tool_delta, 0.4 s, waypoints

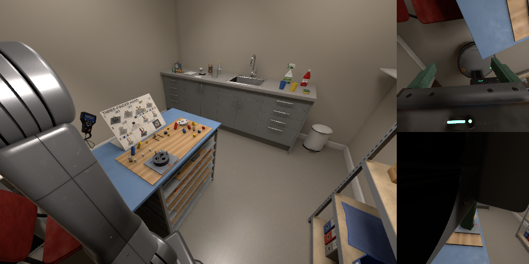R -494 384 361, 0 100 0, 83 0 56, 110. Base. Head -34 35. Camera 688, 0 57 82, 100 0 0

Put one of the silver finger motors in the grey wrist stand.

R499498499500500500500 B504493497
